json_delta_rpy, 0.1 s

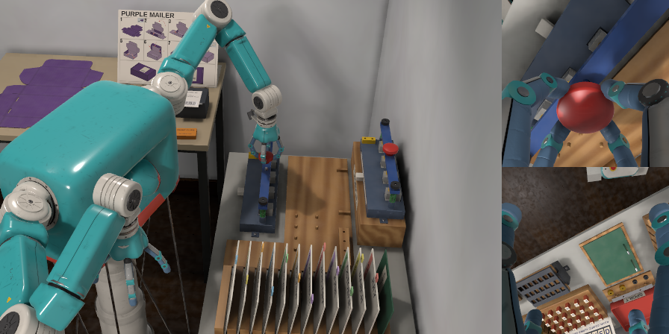R 282 -248 401, 0 0 -100, 79 62 0, 126, tips 0 -73 123, 72 0 123, 0 72 123, -72 0 123. L 219 530 157, 1 1 -100, -26 97 0, 40, tips 0 26 122, 27 0 122, 0 -27 123, -27 0 123. Base. Camera 896 -935 1388, -35 70 -62, 89 45 1

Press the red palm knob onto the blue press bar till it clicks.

{"left": {"position": {"x": -0.1, "y": 0.2, "z": -3.8}, "grip": 0.20}}
